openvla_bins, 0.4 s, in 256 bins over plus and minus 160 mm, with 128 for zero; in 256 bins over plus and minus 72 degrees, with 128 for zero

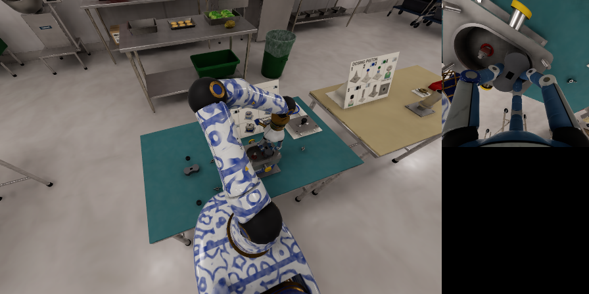R 232 1 793, 0 59 81, 94 -27 19, 23, tips 0 -30 148, 9 10 147, -10 10 146. Base. Head -20 54. Camera 808, 0 -58 -81

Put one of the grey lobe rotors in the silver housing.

128 131 131 128 128 128 14 128 128 128 128 128 128 128 128 128 128 128 128 128 128
